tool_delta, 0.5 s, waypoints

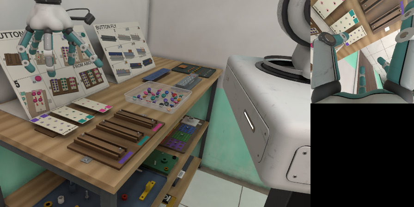R -251 175 588, 0 100 -1, -36 0 -93, 98, tips 0 -62 147, 112 -37 129, 32 44 147, -32 44 147, -112 -37 129. Base. Camera 393, 3 41 91, 100 -8 0

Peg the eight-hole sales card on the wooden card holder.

R485476626500500510482t500513500i501500500m495493500r505493500l499500500
